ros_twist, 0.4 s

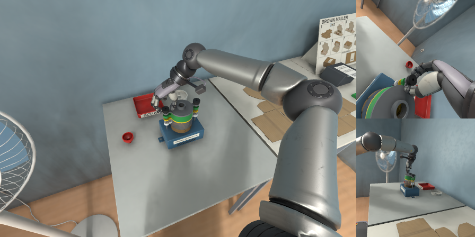R 527 -153 171, 0 -2 -100, 19 98 -2, 31, tips 13 18 105, 20 61 105, 6 61 105, -8 34 56. Base. Head -22 48. Camera 124 -32 580, 62 -26 -74, -38 -92 0

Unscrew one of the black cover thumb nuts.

twist: {linear: {x: -0.001, y: 0.002, z: 0.000}, angular: {x: 0.01, y: 0.00, z: -1.48}}
gripper: {position: 0.033}
thumb: {thumb_x: 0.000, thumb_y: 0.000, thumb_z: 0.000}
index: {index_x: 0.000, index_y: 0.000, index_z: 0.000}
middle: {middle_x: 0.000, middle_y: 0.000, middle_z: 0.000}
ring: {ring_x: 0.000, ring_y: 0.000, ring_z: 0.000}
cmd_vel: {linear: {x: 0.000, y: 0.000}, angular: {z: 0.000}}
head: {pan: 0.00, tilt: 0.00}
